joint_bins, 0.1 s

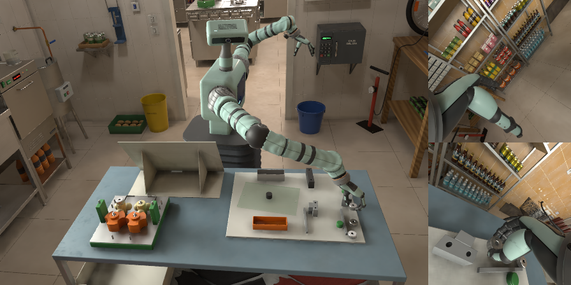R joints 69 69 -84 67 -125 46 -138, 609 -468 49, 0 0 -100, 92 -39 0, 22, tips 13 22 104, 20 57 105, 5 57 105. L joints -30 92 61 111 123 -95 46, 360 471 329, 0 0 -100, -100 0 0, 81, tips 13 10 103, 18 -89 104, 3 -89 105. Torso joints 302. Base. Camera 438 -1556 1003, -27 81 -53, 96 26 -9

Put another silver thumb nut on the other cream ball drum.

128 137 128 141 124 129 133 24 128 128 128 128 128 128 128 128 128 128 128 128 128 128 128 128 255 128 128 128 128 128 128 128 128 128 128 128 128 128
